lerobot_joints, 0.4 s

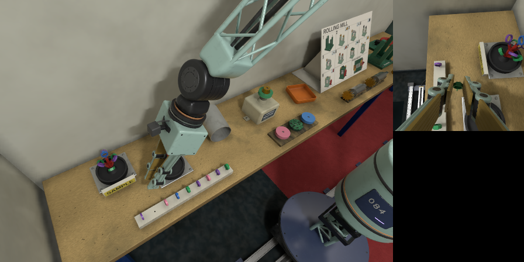R joints 37 40 107 55 19 -76, 779 -452 111, 45 0 -89, -18 -98 -9, 21. Torso joints 146. Camera 865 -146 718, -38 -50 -78, -84 54 5
{"j1.pos": 37.0, "j2.pos": 40.1, "j3.pos": 106.6, "j4.pos": 54.7, "j5.pos": 19.2, "j6.pos": -75.7, "grip.pos": 12, "t1.pos": 145.9}

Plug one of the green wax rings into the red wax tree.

{"j1.pos": 37.1, "j2.pos": 41.0, "j3.pos": 100.0, "j4.pos": 23.3, "j5.pos": 25.7, "j6.pos": -39.1, "grip.pos": 12, "t1.pos": 145.9}
